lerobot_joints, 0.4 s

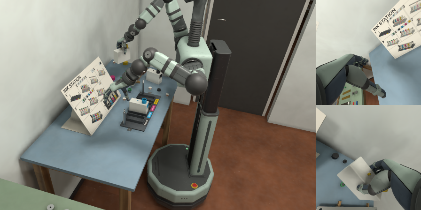R joints 161 8 12 126 39 -7 35, 462 -279 1072, 0 -1 -100, 73 -69 0, 41, tips 13 13 105, 17 66 105, 3 66 105, -11 65 102. L joints 165 69 42 115 73 -6 -48, 452 359 1137, 0 0 -100, -100 0 0, 81, tips 13 10 103, 18 -89 104, 3 -89 105, -11 -90 102. Torso joints 758. Base. Camera 372 1383 1864, -9 -80 -59, -100 6 7
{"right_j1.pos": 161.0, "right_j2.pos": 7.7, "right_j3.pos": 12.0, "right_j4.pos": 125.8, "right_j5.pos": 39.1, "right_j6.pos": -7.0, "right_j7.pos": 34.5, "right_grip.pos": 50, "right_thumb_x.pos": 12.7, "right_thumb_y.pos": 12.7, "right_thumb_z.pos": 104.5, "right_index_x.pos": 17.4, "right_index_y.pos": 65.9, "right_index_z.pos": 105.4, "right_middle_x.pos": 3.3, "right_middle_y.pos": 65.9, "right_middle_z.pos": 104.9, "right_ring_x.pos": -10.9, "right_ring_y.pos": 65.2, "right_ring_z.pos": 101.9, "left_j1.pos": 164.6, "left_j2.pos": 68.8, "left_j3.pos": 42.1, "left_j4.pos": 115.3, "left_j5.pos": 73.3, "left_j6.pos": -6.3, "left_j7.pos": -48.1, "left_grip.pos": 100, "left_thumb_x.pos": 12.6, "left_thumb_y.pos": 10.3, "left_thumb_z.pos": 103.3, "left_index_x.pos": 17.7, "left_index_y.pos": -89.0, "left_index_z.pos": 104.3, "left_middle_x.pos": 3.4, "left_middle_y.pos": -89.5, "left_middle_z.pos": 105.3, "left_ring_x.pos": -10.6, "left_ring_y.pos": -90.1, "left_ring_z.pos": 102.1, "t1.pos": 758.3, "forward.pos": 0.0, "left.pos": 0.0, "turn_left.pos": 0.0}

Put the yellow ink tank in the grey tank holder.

{"right_j1.pos": 156.8, "right_j2.pos": -7.7, "right_j3.pos": 27.4, "right_j4.pos": 118.4, "right_j5.pos": 50.8, "right_j6.pos": -34.9, "right_j7.pos": 72.4, "right_grip.pos": 32, "right_thumb_x.pos": 12.7, "right_thumb_y.pos": 33.7, "right_thumb_z.pos": 100.5, "right_index_x.pos": 17.4, "right_index_y.pos": 53.9, "right_index_z.pos": 103.5, "right_middle_x.pos": 3.4, "right_middle_y.pos": 60.0, "right_middle_z.pos": 103.5, "right_ring_x.pos": -10.6, "right_ring_y.pos": 61.6, "right_ring_z.pos": 101.3, "left_j1.pos": 164.7, "left_j2.pos": 68.8, "left_j3.pos": 42.2, "left_j4.pos": 115.4, "left_j5.pos": 73.3, "left_j6.pos": -6.4, "left_j7.pos": -48.0, "left_grip.pos": 100, "left_thumb_x.pos": 12.6, "left_thumb_y.pos": 10.3, "left_thumb_z.pos": 103.3, "left_index_x.pos": 17.8, "left_index_y.pos": -89.0, "left_index_z.pos": 104.3, "left_middle_x.pos": 3.4, "left_middle_y.pos": -89.5, "left_middle_z.pos": 105.3, "left_ring_x.pos": -10.6, "left_ring_y.pos": -90.1, "left_ring_z.pos": 102.1, "t1.pos": 758.3, "forward.pos": 0.1, "left.pos": 0.0, "turn_left.pos": 0.0}
